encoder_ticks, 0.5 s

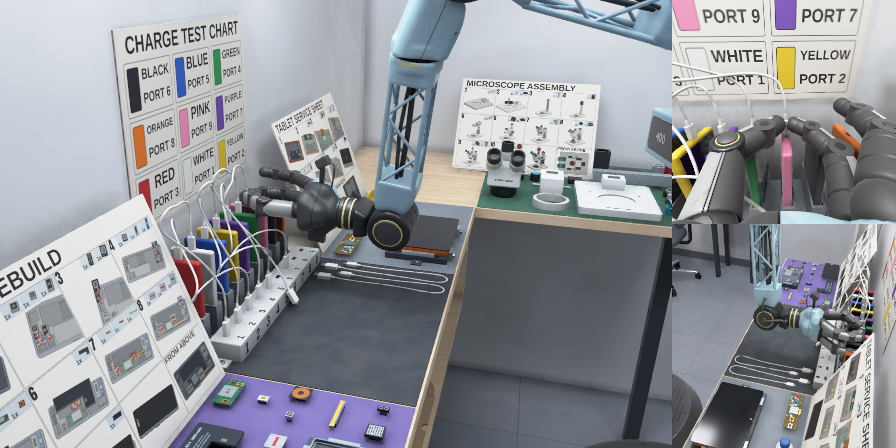R joints -7 69 -13 107 16 -86 104, 888 -108 177, 97 -23 7, -23 -97 -7, 0, tips 0 -10 174, 30 73 178, 0 13 176, -30 73 178. Torso joints 590. Base. Camera 640 1054 574, 7 -93 -36, -100 -8 1
1966,2837,1898,3267,2234,1065,3237,0,0,-10,174,30,73,178,0,13,176,-30,73,178,590,0,0,2048

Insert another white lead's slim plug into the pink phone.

1968,2847,1900,3259,2235,1066,3236,0,0,7,166,30,73,178,0,-22,156,-30,73,178,590,0,0,2048
